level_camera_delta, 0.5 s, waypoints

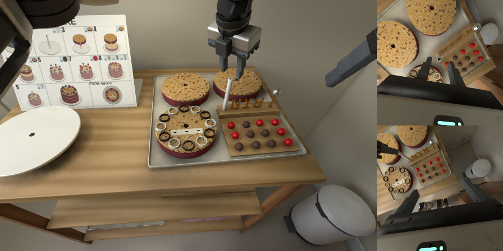R 275 135 209, 5 91 42, 99 0 -12, 110. L 120 241 423, 20 96 21, 72 0 -69, 40. Base. Camera 425, 0 74 67, 100 0 0

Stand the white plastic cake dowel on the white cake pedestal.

R500500500 L506506509502484499500 B500500500
